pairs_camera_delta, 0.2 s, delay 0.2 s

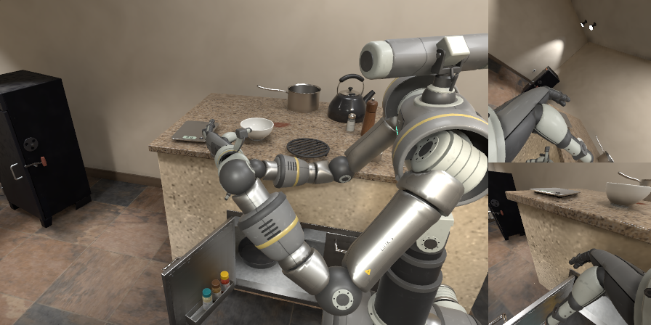R -60 112 1344, -54 76 38, 8 -40 91, 81, tips 13 -11 103, 20 89 104, 5 90 105, -9 34 56, -18 33 50. L -36 -88 873, 38 -50 78, 92 19 -33, 81, tips 13 11 103, 20 -89 104, 5 -89 105, -9 -33 56, -18 -33 50. Camera 1589, -1 -88 -48

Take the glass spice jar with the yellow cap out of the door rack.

R: position x=+49 y=+65 z=+24 rotation rx=+4.8 ry=-4.0 rz=-0.3 thumb thumb_x=+0 thumb_y=+0 thumb_z=+0 middle middle_x=+0 middle_y=+0 middle_z=+0 ring ring_x=+0 ring_y=+0 ring_z=+0 little little_x=+0 little_y=+0 little_z=+0 | L: position x=+0 y=+0 z=-1 thumb thumb_x=+0 thumb_y=+0 thumb_z=+0 index index_x=+0 index_y=+0 index_z=+0 middle middle_x=+0 middle_y=+0 middle_z=+0 ring ring_x=+0 ring_y=+0 ring_z=+0 little little_x=+0 little_y=+0 little_z=+0
